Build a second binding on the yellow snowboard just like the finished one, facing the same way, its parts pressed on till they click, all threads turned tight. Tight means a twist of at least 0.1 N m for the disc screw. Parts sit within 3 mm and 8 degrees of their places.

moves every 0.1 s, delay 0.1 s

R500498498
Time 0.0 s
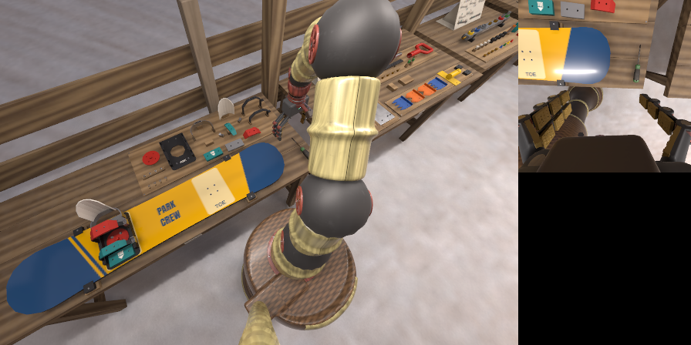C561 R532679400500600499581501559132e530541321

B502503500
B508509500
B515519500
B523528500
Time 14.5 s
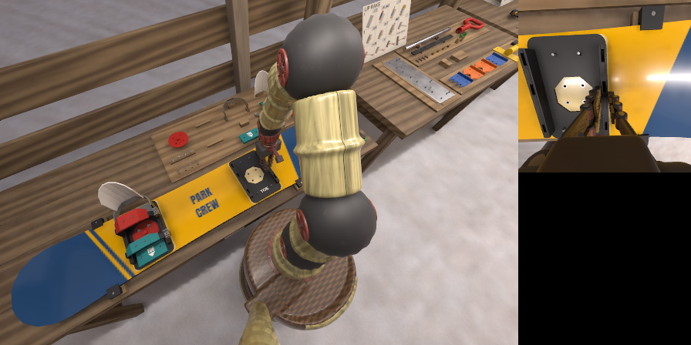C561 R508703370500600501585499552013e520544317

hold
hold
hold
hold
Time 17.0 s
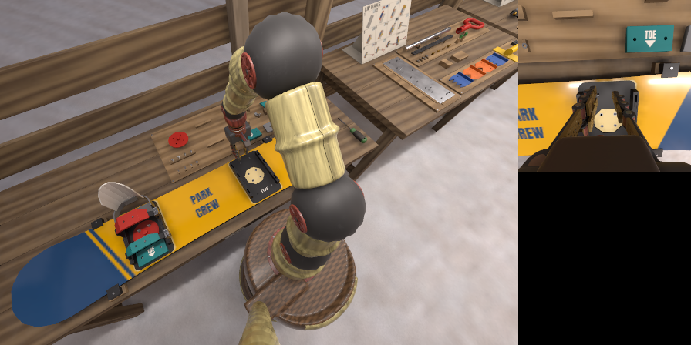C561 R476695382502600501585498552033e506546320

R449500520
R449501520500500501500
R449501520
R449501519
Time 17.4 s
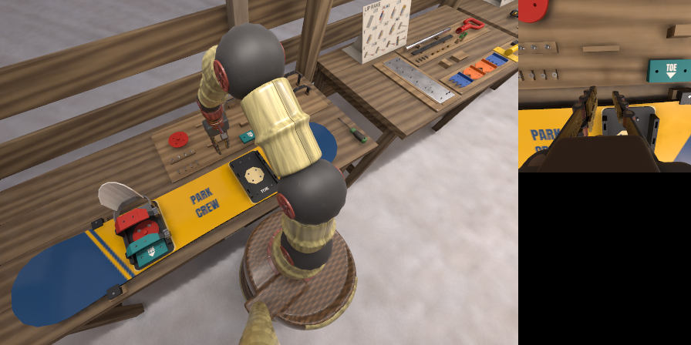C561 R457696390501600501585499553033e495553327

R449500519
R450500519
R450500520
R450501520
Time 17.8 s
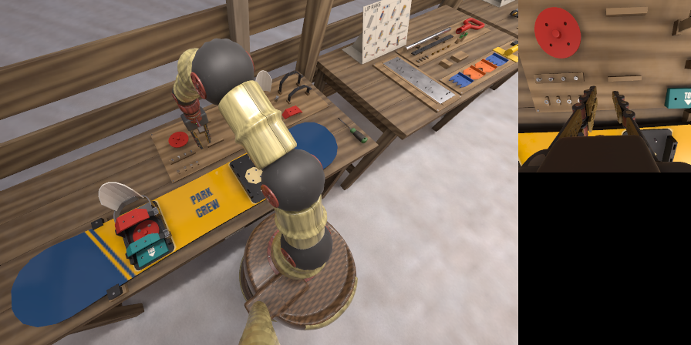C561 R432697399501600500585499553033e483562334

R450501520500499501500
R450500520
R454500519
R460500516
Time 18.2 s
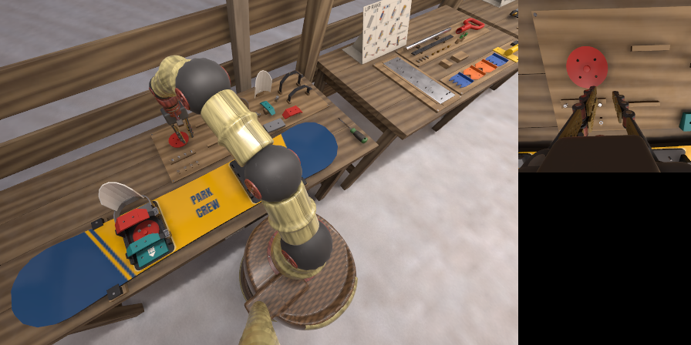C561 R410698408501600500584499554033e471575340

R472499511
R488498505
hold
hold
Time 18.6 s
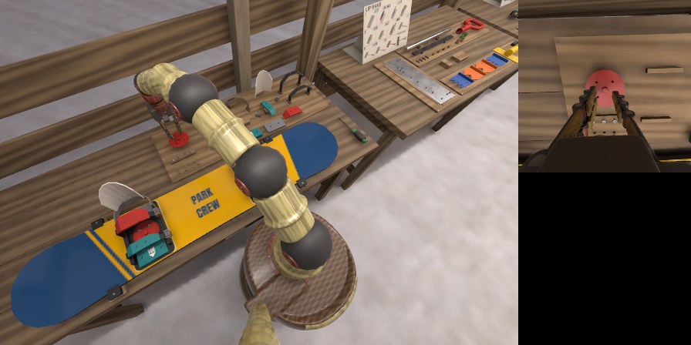C561 R397698412501600500584499554033e464584343

hold
hold
hold
R501499501
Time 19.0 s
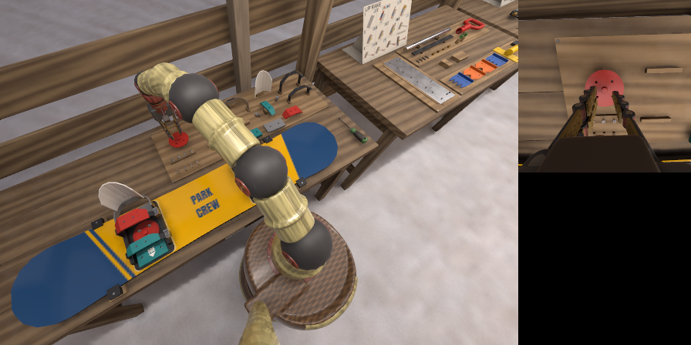C561 R397698413501600500584499554033e464584343

hold
hold
hold
R502508499500499501500
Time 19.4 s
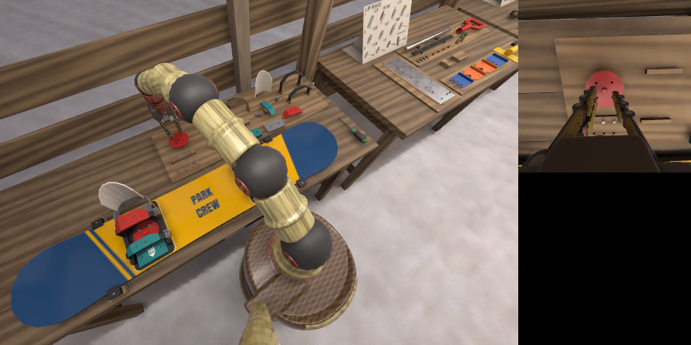C561 R397698413501600500584499554033e464585343

R502518499
R502520499500499500500
R501513500500499500500
R502509499
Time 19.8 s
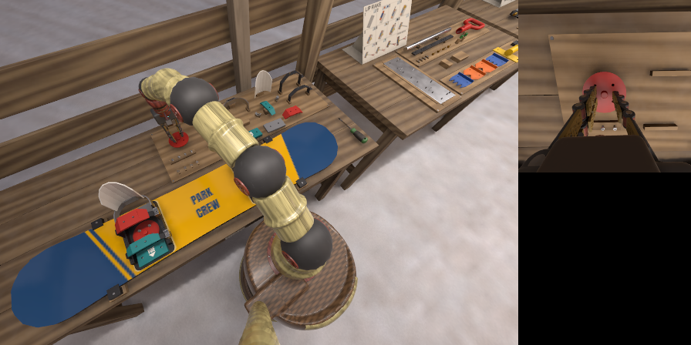C561 R397705413500600500584500555033e463588344

R502507499
hold
hold
R501500500
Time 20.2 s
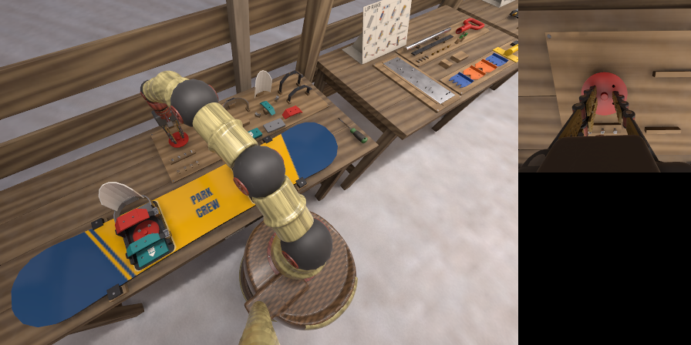C561 R397707413500600500583500555033e462589345

R501499500
hold
R502499499501500500490
R502499499501500500490
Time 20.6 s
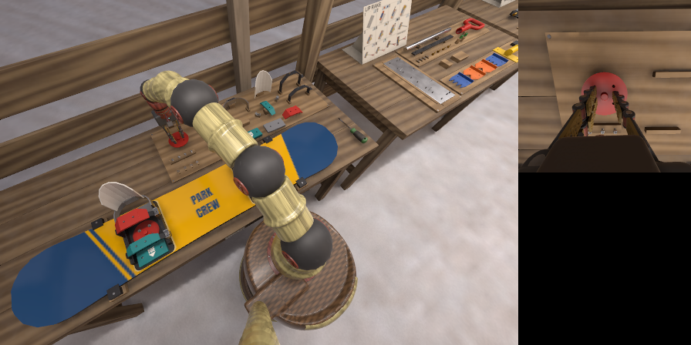C561 R397707413500600500583500555033e462590345

R502499499500500500468
hold
hold
hold
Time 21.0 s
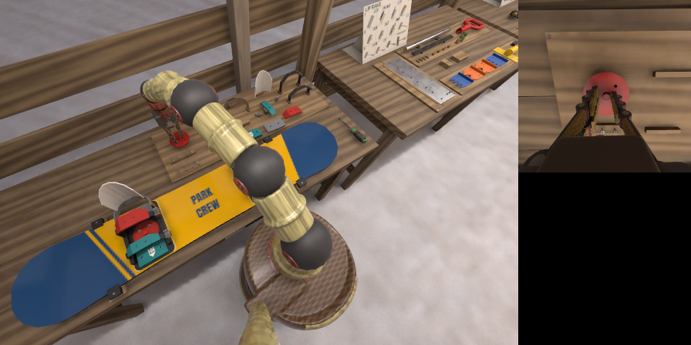C561 R397707413500600500583500555020e463589345

hold
hold
hold
hold
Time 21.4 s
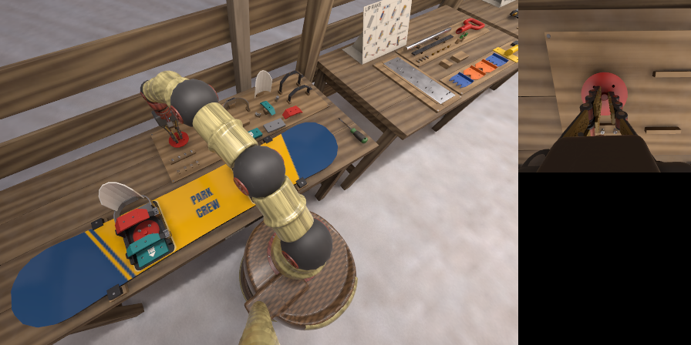C561 R397708413500600500583500555014e463589345

R501497499
R501493500
R501488500
R502485500
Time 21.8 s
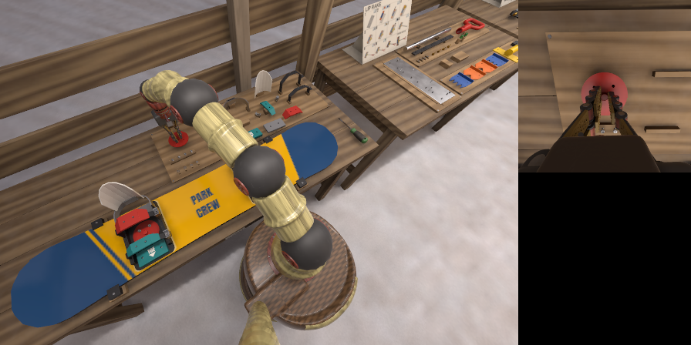C561 R397706413500600500583500555013e463589345

R502486499
R502491499
hold
hold
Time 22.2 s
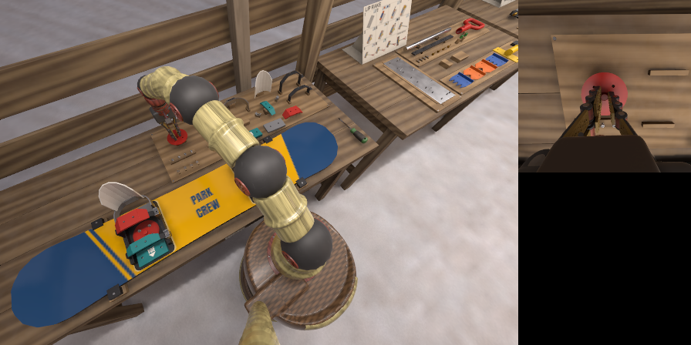C561 R397702413500600500583500555013e463586344

hold
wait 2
R502497499
R502497499
hold
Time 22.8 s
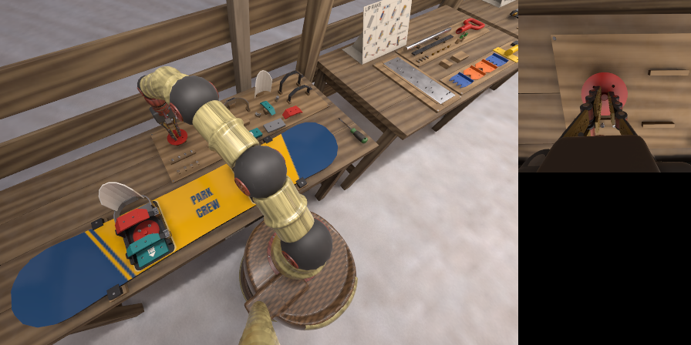C561 R397702413500600500583500555013e464586344

hold
R503486499
R507476497
R520476490
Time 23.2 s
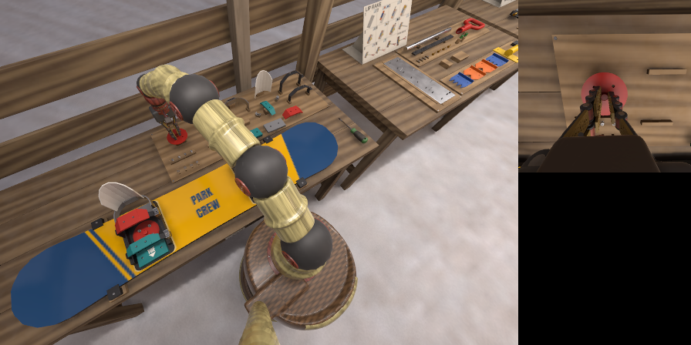C561 R398699412500600500583500555013e464585343

R536487481
R544493476500501500500
R547496475
R547498475499501500500
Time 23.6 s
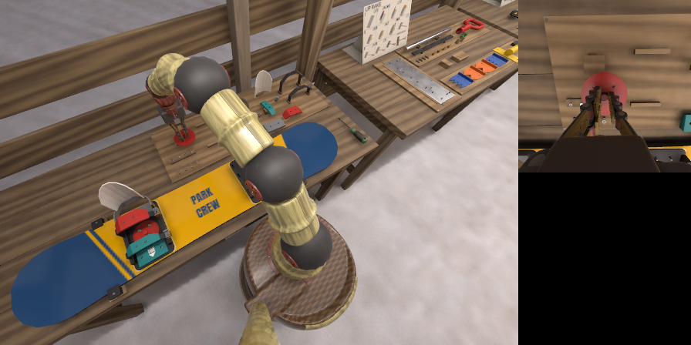C561 R410694406500600501584500555013e472571338

R547498476499501500500
R547498476499501499500
R547498475499501499500
R547497475500501499500
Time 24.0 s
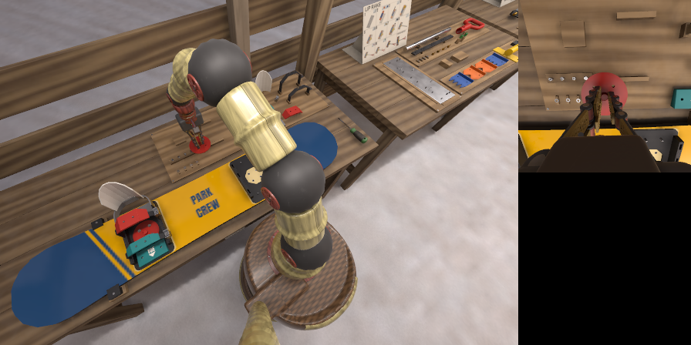C561 R432694394499600500585501553013e483560331

R547497475500501499500
R547498475499501499500
R547498475499502499500
R547498475
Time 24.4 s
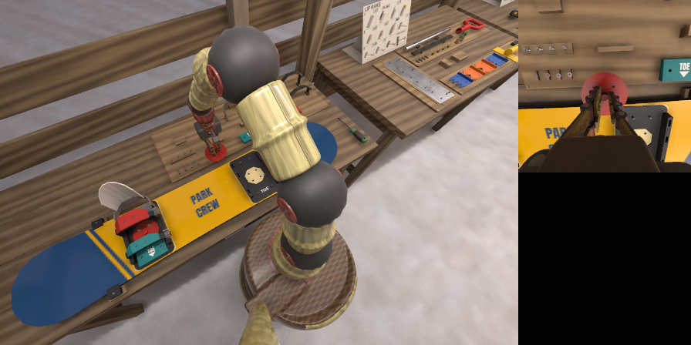C561 R452694384499600500585500552013e494551324

R547498475
R547498475500501500500
R547497475
R547498475499501499500
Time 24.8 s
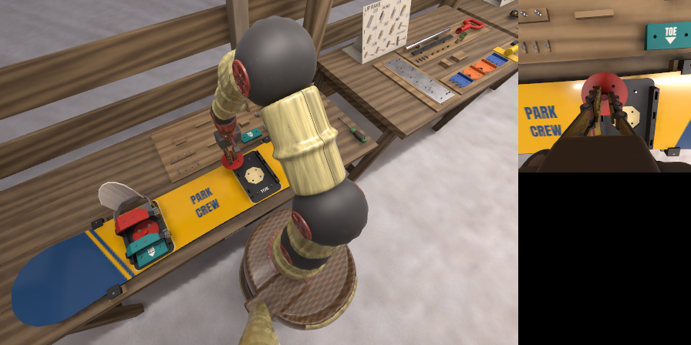C561 R472694373499600501586501550013e505544315

R546499476
R542502478500501499500
R535505481500501499500
R522513489
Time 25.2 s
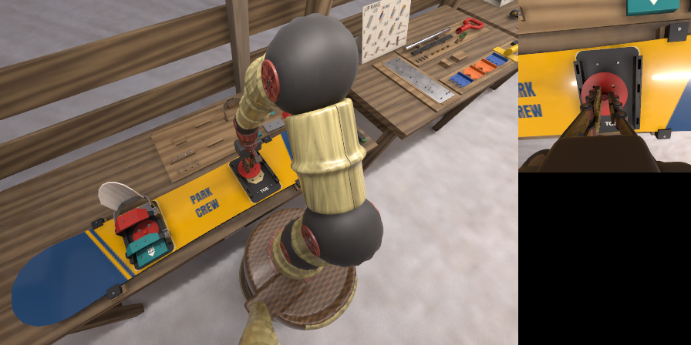C561 R490694363499600501587501549013e514540308

R509519496
R501514500
hold
hold
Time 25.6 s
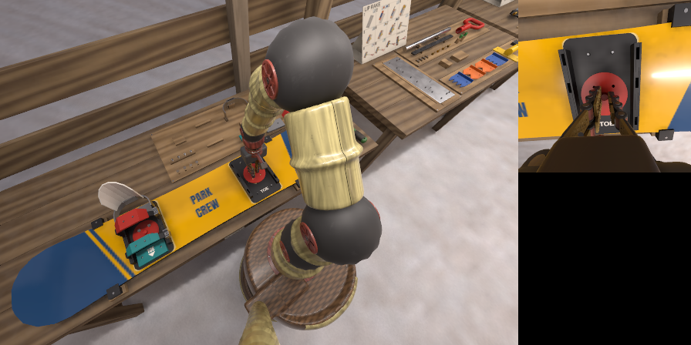C561 R494701361500600500587500549013e515543310

hold
hold
hold
R500500500
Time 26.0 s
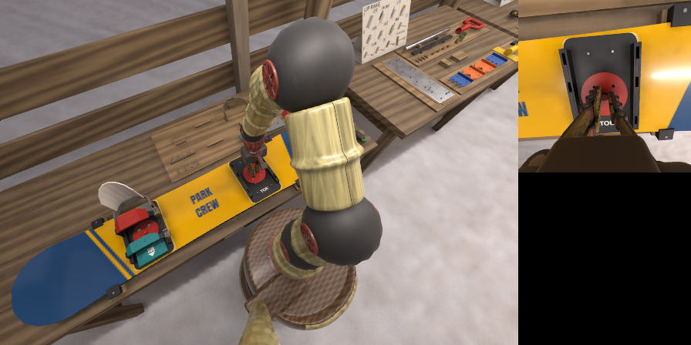C561 R494700362500600500587500549013e515542310

R500500500
R500499500
hold
hold
R501503499
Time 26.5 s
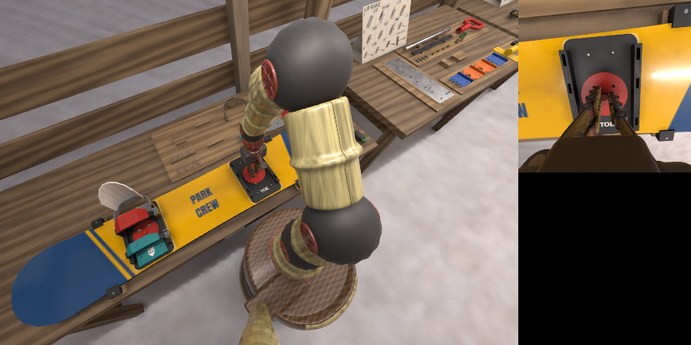C561 R493701362500600500587500549013e515543311

R501508499
R501509499
R501506499
hold
